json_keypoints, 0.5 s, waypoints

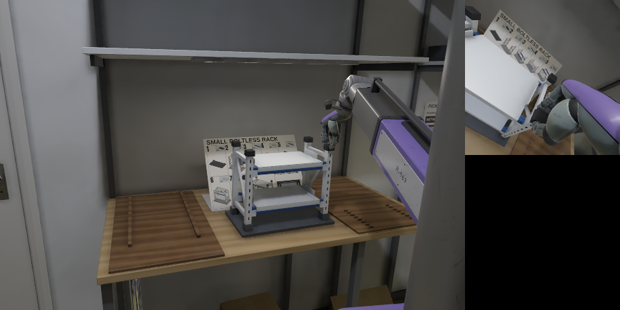R 768 -61 296, -1 -1 -100, 99 14 -2, 22, tips 15 28 122, 21 65 123, 4 66 123, -13 58 120, -28 60 107. Base. Camera -302 411 544, 96 -12 -25, -12 -99 1
{"arm": {"points": [770.1, -60.4, 415.8, 747.8, -64.1, 296.1, 789.0, -58.2, 295.5], "thumb": [14.5, 28.5, 121.8], "index": [20.8, 64.6, 123.0], "middle": [3.6, 65.7, 123.0], "ring": [-12.7, 57.9, 119.7], "little": [-27.9, 59.7, 107.4]}, "base": [0.0, 0.0, 0.000]}

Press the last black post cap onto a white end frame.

{"arm": {"points": [770.9, -60.2, 419.8, 754.9, -62.9, 300.1, 782.6, -59.0, 299.6], "thumb": [15.4, 33.7, 120.7], "index": [21.6, 61.6, 122.6], "middle": [3.8, 63.9, 122.8], "ring": [-12.7, 58.3, 119.7], "little": [-27.9, 60.2, 107.4]}, "base": [-0.4, 0.4, 0.000]}
